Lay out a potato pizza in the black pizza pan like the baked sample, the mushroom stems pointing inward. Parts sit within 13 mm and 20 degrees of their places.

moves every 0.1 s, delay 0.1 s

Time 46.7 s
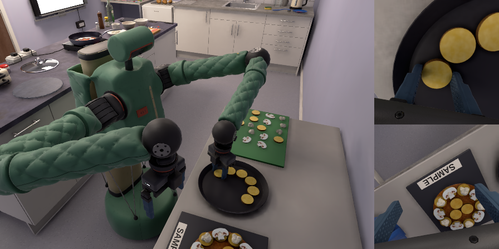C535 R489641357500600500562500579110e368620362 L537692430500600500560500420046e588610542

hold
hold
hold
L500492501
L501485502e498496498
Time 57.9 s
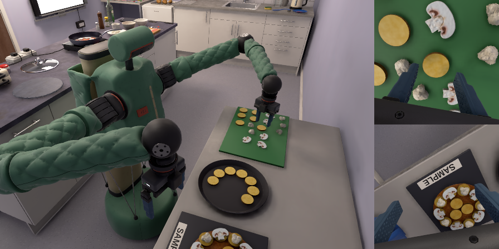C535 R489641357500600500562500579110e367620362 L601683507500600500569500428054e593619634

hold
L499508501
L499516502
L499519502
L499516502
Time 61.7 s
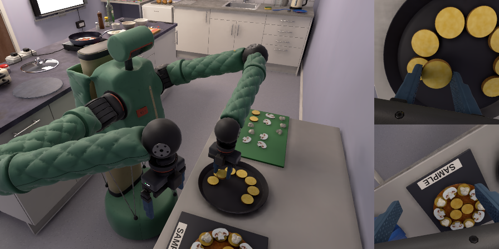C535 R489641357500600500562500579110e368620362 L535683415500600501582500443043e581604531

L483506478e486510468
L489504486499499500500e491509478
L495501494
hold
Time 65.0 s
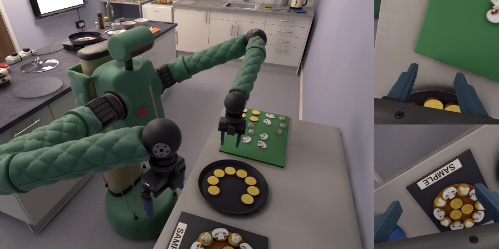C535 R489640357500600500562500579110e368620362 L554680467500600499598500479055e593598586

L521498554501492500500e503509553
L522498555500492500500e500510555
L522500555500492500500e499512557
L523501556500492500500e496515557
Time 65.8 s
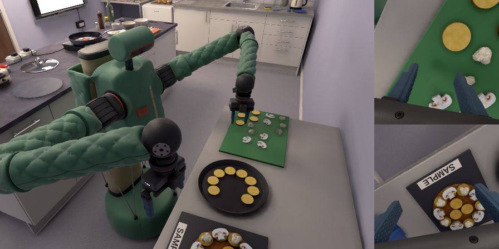C535 R489640357500600500562500579110e367620362 L572681511500600499600500503055e588608635

L510503528501493500500
L507503519501495500500
L503501509500497499500
hold
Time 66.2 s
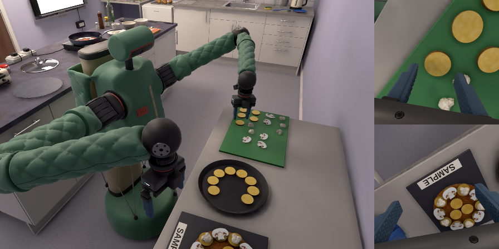C535 R489641357500600500562500579110e367620362 L575683519500600500599500510055e586613645

L499498501500500500500
hold
hold
L500508501
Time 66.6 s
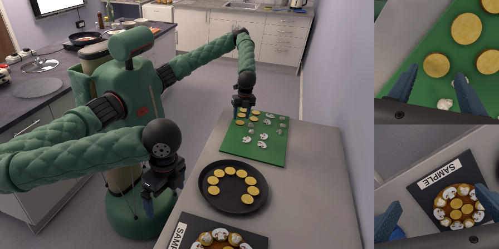C535 R489641357500600500562500579110e368620362 L575683519500600500599500510055e586612645

L499516502
L499519502
L500516501
L500509501e503501494
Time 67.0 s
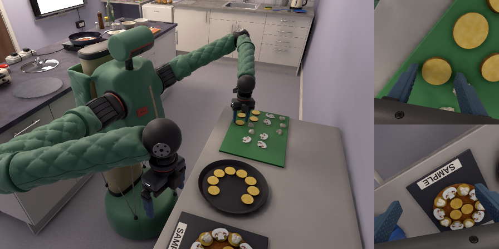C535 R489641357500600500562500579110e368620362 L575690519500600500599500510055e587616644

L499503502
hold
hold
L500499501500500500486
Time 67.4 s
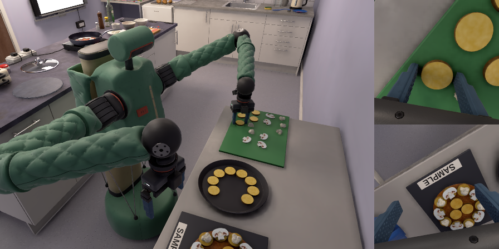C535 R489641357500600500562500579110e367620362 L575691519500600500599500510055e587615644

hold
hold
L500499501
hold
L500499501500500500497
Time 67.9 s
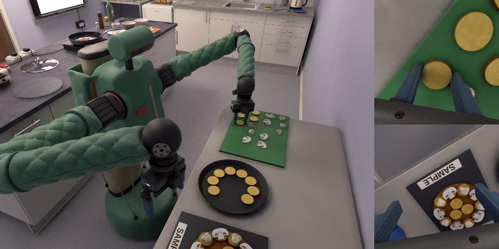C535 R489641357500600500562500579110e367620362 L575691519500600500599500510043e587615644

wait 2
L499493501
L499487500
L498481495
L495479488
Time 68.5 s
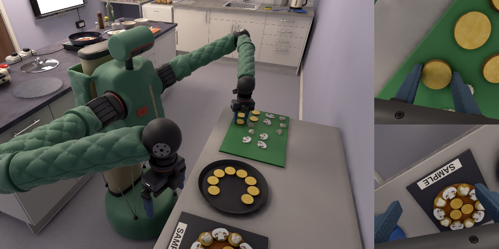C535 R489641357500600500562500579110e367620362 L575688519500600500599500510043e587613643

L491480476e506483470
L488484465500501500500e509480457
L485489455e511480446
L484494451e511483441
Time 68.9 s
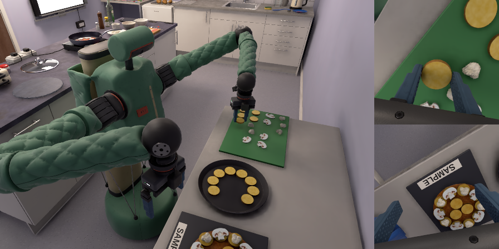C535 R489640357500600500562500579110e368620362 L571680507500600500600500510043e590605628

L483496448e509484436
L482498448499501500500e507487436
L482499450e505492438
L482499448e503494437
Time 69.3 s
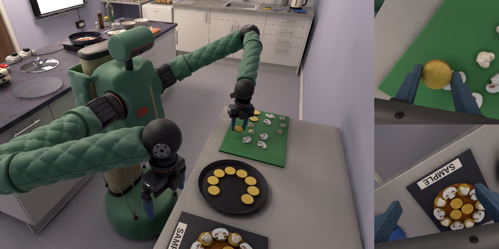C535 R489641357500600500562500579110e368620362 L564680485500600501600500509043e592599603

L483498448e500495437
L483498448499501500500e498497437
L483498449e496499440
L482499448e494501438
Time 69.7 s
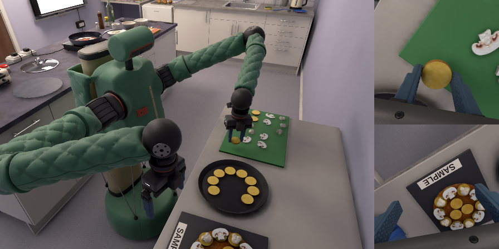C535 R489641357500600500562500579110e368620362 L557679463500600501600500508043e591596579

L482499448e492503438
L483499448e490504440
L483499448499501500500e488507440
L482498448e485507441
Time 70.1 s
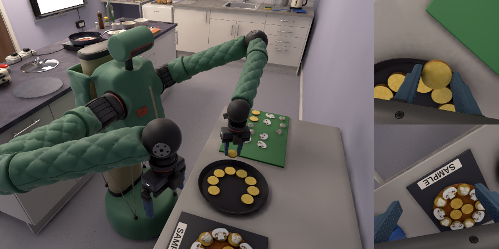C535 R489641357500600500562500579110e368620362 L550680441500600500600500508043e587596556

L482500448e484509442
L483502448e482512442
L484505449500501499500e481515444
L483507450e480517445
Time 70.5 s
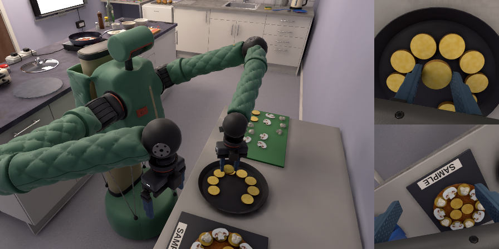C535 R489641357500600500562500579110e368620362 L543681419499600501600500507043e580598534

L484508455499501500500e481517451
L488508464e484517460
L492507476e487515470
L495504486
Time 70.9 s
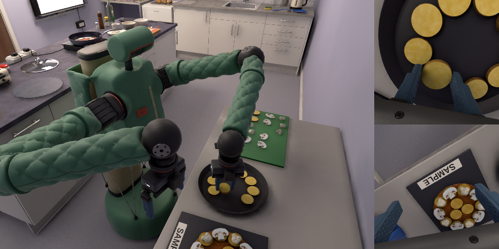C535 R489641357500600500562500579110e368620362 L538685401499600501600500506043e573603519

L498502494
hold
hold
hold
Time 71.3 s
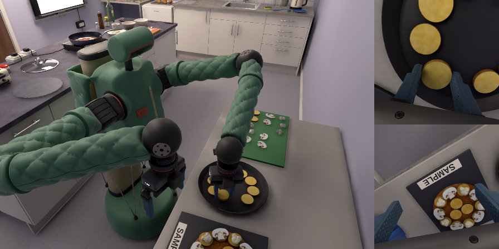C535 R489640357500600500562500579110e368620362 L537686398500600500600500506043e572604517

L499506501
L499513501
L499514502
L500509502
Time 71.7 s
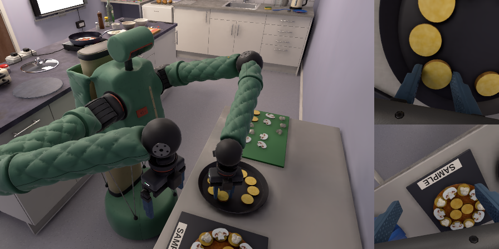C535 R489641357500600500562500579110e368620362 L537690398500600500600500506043e573606516

L500504502
L500501501500501500508
hold
hold
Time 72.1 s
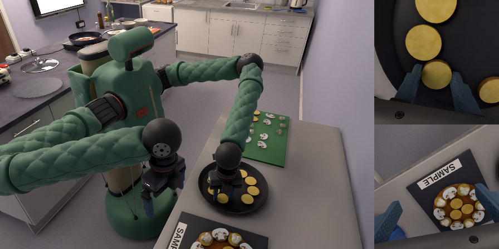C535 R489641357500600500562500579110e368620362 L537692398500600500600500505051e573607516

hold
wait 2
L499492502
L500485503e497497497
L502478508500503500500e499493502
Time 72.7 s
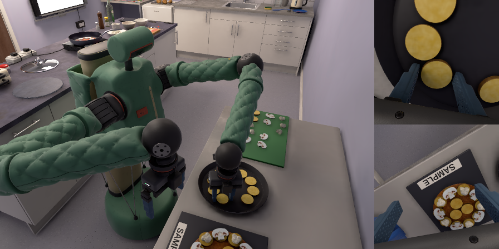C535 R489641357500600500562500579110e368620362 L537690398500600500600500505051e573606517

L505475514500506500503
L511477526500508500500
L517482537500509500500e517497530
L521488547500510500500e521499538
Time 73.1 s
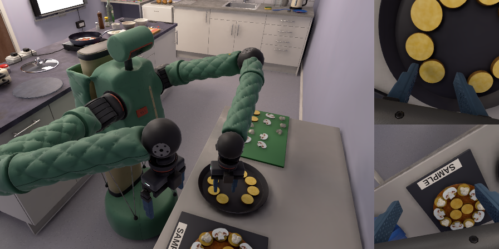C535 R489641357500600500562500579110e368619362 L540682405500600500600500496054e578601527

L523492551500511500500e522500543
L524495553500511500500e522503545
L523497553500510500500e521505545
L524499554501510500500e520508547
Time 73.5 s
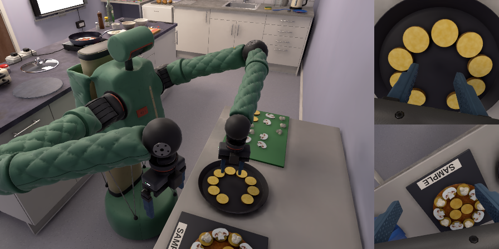C535 R489640357500600500562500579110e368620362 L549679426500600500598500481054e587600549

L523499552501510500500e517508546
L523499553500510500500e515508547
L524498555500510500500e515510551
L524499555501510500500e512510550
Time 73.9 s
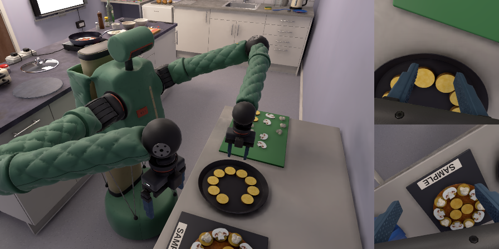C535 R489641357500600500562500579110e368620362 L559679448500600499594500467054e593602572

L523499553501511500500e509511548
L523499553500511500500e508514551
L524498553500510500500e506515552
L524499553501510500500e503513552
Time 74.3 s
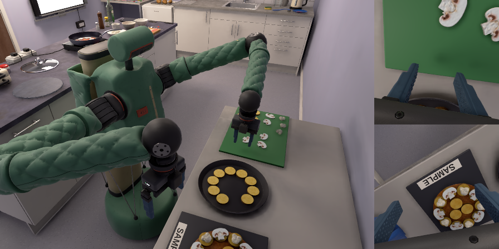C535 R489641357500600500562500579110e367620362 L569679469500600499588500453054e596607595

L524499553501510500500e500513551
L523499554500510500500e498515553
L523499553500510500500e496517552
L524499553501510500500e494518550
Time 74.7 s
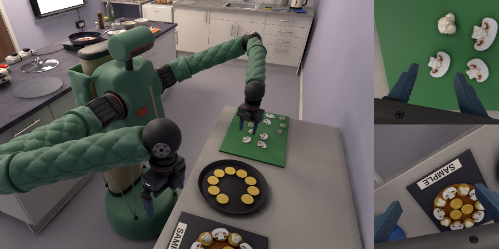C535 R489640357500600500562500579110e367620362 L579679491500600499580500440054e595612620

L524501553501510500500e492519549
L524502554500510500500e489519550
L522503552500511500500e488520547
L520504547500511500500e488520540
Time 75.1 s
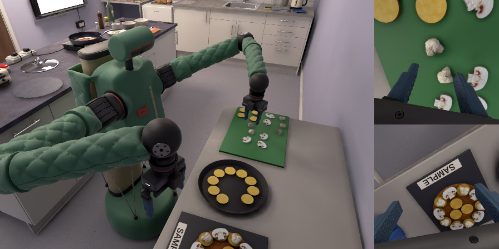C535 R489640357500600500562500579110e367620362 L588680513500600500571500429054e589620643

L517504538501510500500e490516531
L512503527501508500500
L508502518500506499500
L503501509500504499500
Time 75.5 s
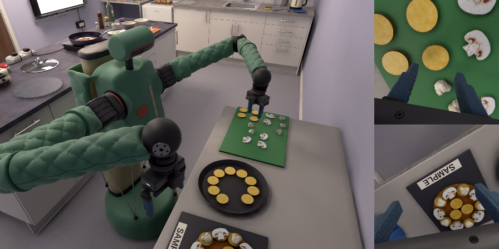C535 R489640357500600500562500579110e367620362 L595682527499600500560500420054e585625654

hold
hold
hold
hold
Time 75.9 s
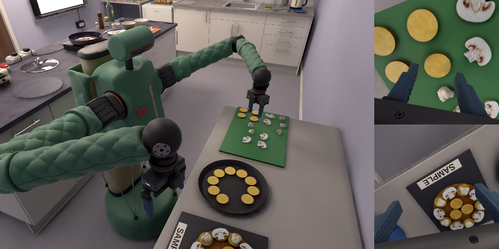C535 R489641357500600500562500579110e368620362 L595683528500600500558500419054e585626654

L500507501
L501516500
L501519501
L500516501
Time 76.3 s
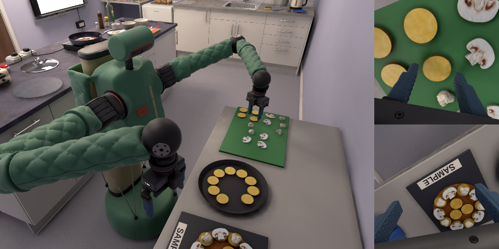C535 R489641357500600500562500579110e367620362 L596688528500600500558500419054e585628654

L499509501
L499503501
hold
L500499501500500500486
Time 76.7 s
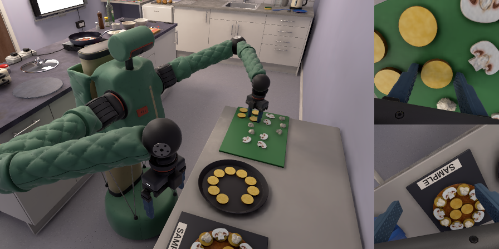C535 R489640357500600500562500579110e367620362 L596691528500600500558500419054e586629654

hold
hold
hold
hold
hold
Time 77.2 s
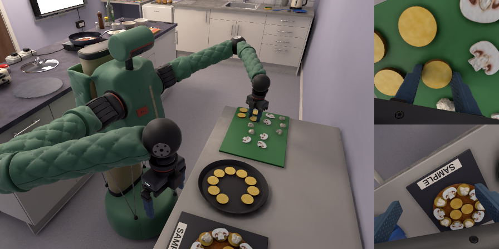C535 R489641357500600500562500579110e367620362 L596691528500600500558500419043e586629654

L500493501
L499487500e501493496
L497481495500501500500e503490491
L494479488500502500500e506488483
L490480476500503500500e510484473
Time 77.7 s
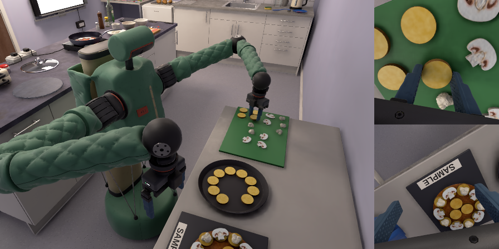C535 R489640357500600500562500579110e367620362 L595685526500600500558500418043e586625652

L486484464500503500500e514482461
L483489454500503500500e517482450
L481493449500503500500e518485444
L480496446500504500500e517486440
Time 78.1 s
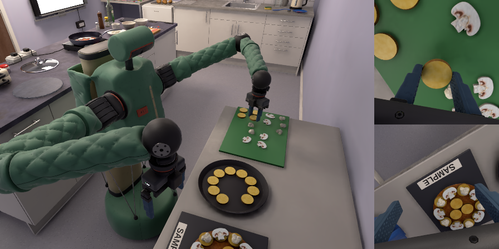C535 R489641357500600500562500579110e367620362 L590680510500600501554500416043e592618634

L480498448499504500500e513487440
L480498449499504500500e511490441
L480498449499503500500e509492440
L480499447499503500500e507494438
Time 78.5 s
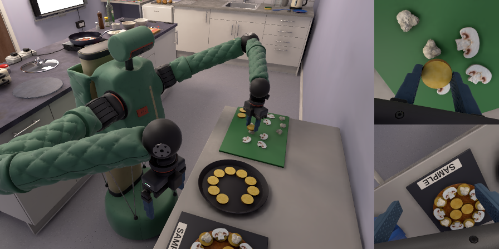C535 R489641357500600500562500579110e367620362 L581679488500600501549500413043e597612610

L480499447500503500500e504494437
L480499447500504500500e502496437
L481498448499504500500e499497440
L480498448499503500500e497500440
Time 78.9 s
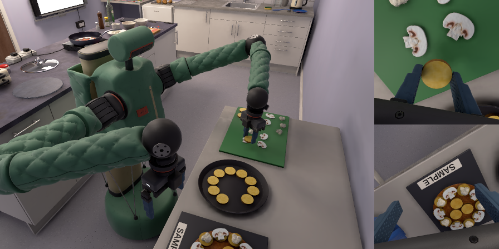C535 R489641357500600500562500579110e367620362 L573679465500600501545501411043e597609586

L480499447499503500500e495502438
L480499448499503500500e493504439
L480499447499504500500e490503439
L480498448499504500500e487504440
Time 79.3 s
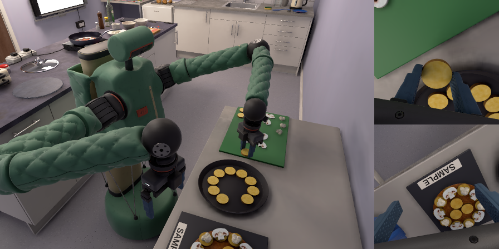C535 R489641357500600500562500579110e367620362 L565679443500600501541501409043e594608562

L481498449499503500500e485506441
L481500448500503500500e483509441
L481502448500503500500e481511441
L480505449499504499500e480513443
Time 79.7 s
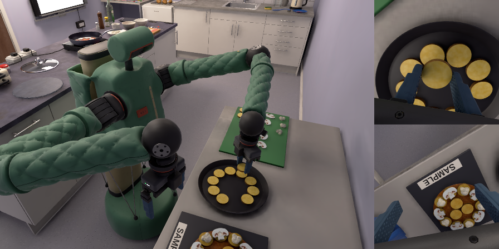C535 R489641357500600500562500579110e368620362 L557680420499600501536501407043e587610539

L481507450499504499500e478514445
L482509455499504500500e478516449
L486509462499503500500e480516457
L490506474499502500500
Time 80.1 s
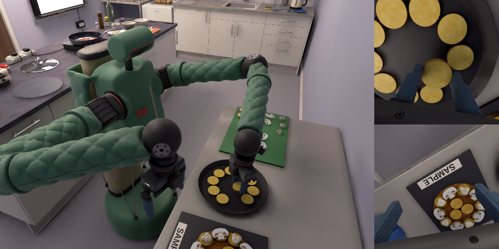C535 R489641357500600500562500579110e368620362 L550684400500600501531501405043e579614521

L494504485499502500500
L497502494
hold
hold
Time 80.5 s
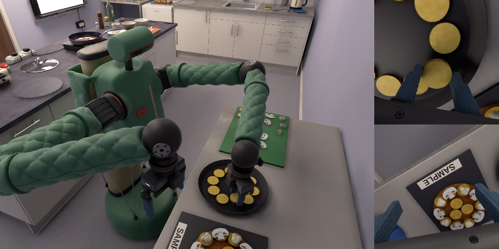C535 R489641357500600500562500579110e368620362 L548686393500600500529501404043e577616517

hold
L500506502
L501513502
L501514502
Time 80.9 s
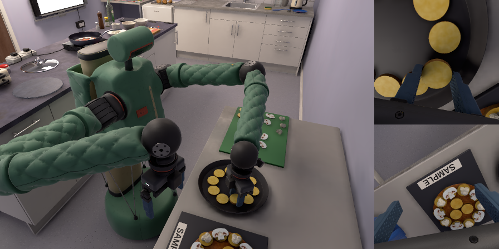C535 R489641357500600500562500579110e368620362 L548689394500600500529500404043e578617516

L500509501
L499504501
L499501502500500500509
hold
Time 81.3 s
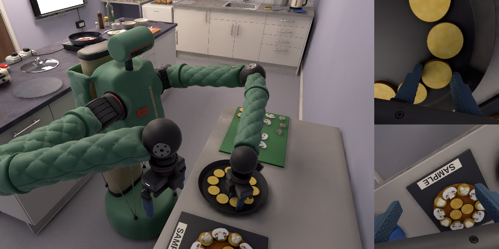C535 R489641357500600500562500579110e368620362 L548692394500600500529500404043e578619516

hold
L500498501
hold
hold
L500492501e495498494
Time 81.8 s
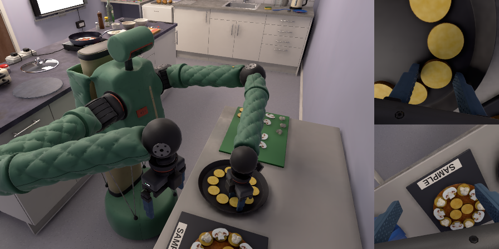C535 R489641357500600500562500579110e368620362 L548692394500600500529501404052e578619516

L500485502e495495496
L501477508
L502476516500500500503
L506477528
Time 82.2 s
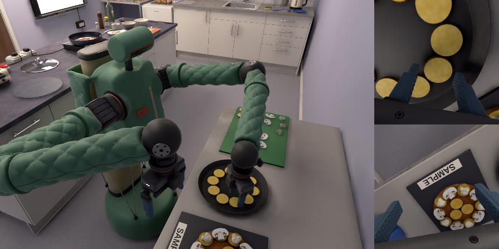C535 R489641357500600500562500579110e368620362 L549685396500600500529500404053e579615519

L509482540e515492530
L512488551e519493539
L512492555e520495543
L512496558e520499545
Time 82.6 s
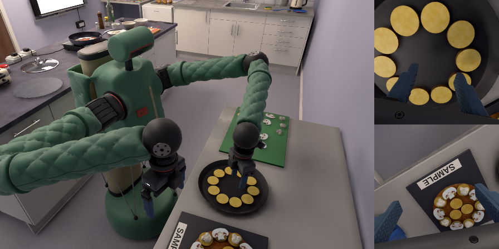C535 R489640357500600500562500579110e368620362 L553680415500600500529500404055e586610537

L512498558e519501547
L512499558e517502547
L513498559e515502550
L513498558e513503550
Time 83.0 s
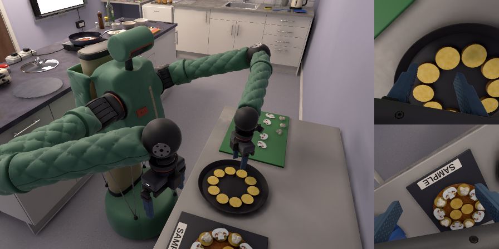C535 R489641357500600500562500579110e368620362 L558679439500600500529500404055e594608560

L512499558e511505550
L512499559e510506552
L512499558e507506552
L513499558e505507553
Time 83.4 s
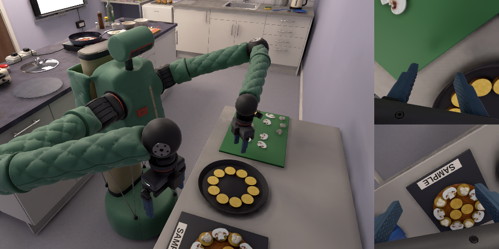C535 R489640357500600500562500579110e367620362 L563679462500600500529500404055e597609584

L513499559e503509556
L513499559e501511556
L513498558e498511556
L513498558e495512556
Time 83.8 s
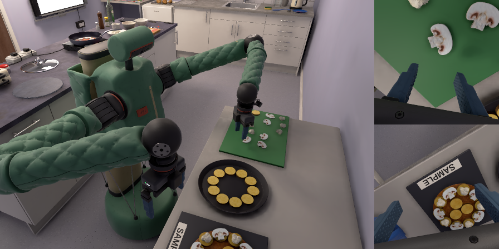C535 R489640357500600500562500579110e367620362 L568679486500600500529500404055e597612609

L512499558e493515557
L512500558e490516556
L513501558e487517557
L513502557e485520556
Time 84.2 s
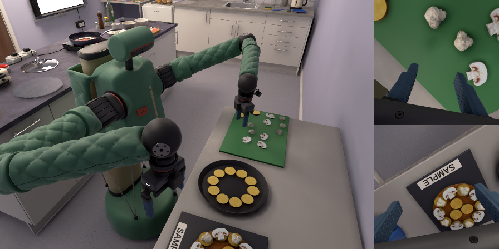C535 R489640357500600500562500579110e367620362 L573679507500600500529500404055e593617629

L512503555e483521553
L510504550e482519547
L509505543e483517540
L506504529
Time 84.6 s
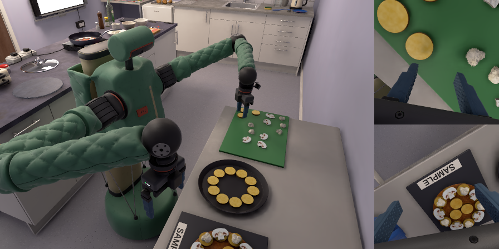C535 R489640357500600500562500579110e367620362 L578682531500600500529500404055e583627657

L504502518
L501500509
L500499503
hold
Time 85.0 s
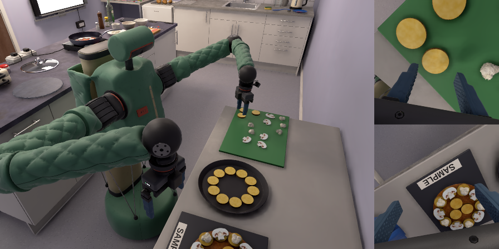C535 R489641357500600500562500579110e368620362 L579682536500600500529500404055e581629662

hold
L502508504500499500500
L504516506500497500500
L503519505500496500500
L501515503500497500500
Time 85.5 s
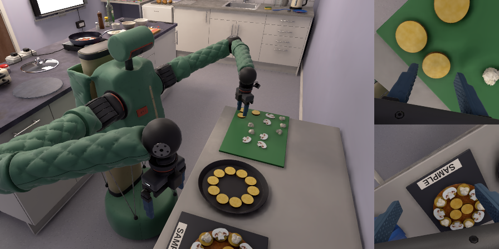C535 R489641357500600500562500579110e368620362 L580687537500600500532501405055e581632663

L500509502
hold
L499500501
L499500501499499500486
